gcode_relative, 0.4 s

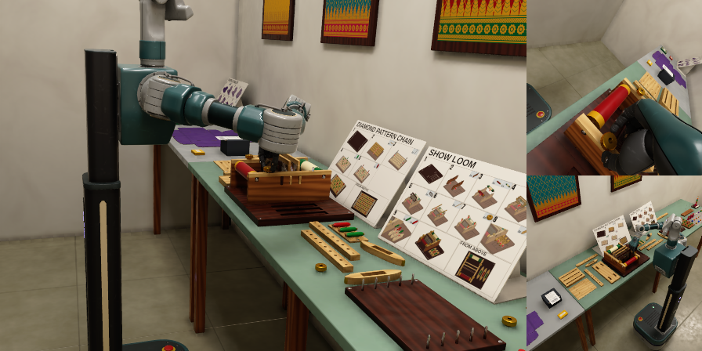R 417 -32 945, 0 0 -100, -25 97 0, 18, tips 14 25 125, 17 70 125, 7 44 69, -10 41 62, -22 40 56. Base. Camera -181 -1612 1348, 33 91 -25, 94 -33 5

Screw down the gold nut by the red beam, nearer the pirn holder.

G91 G1 X-0.2 Y-0.3 Z-0.2 A0.0 B0.0 C0.0 S0.3
M100 (thumb) -5.9 12.8 -0.5
M100 (index) 6.7 -11.9 -0.8
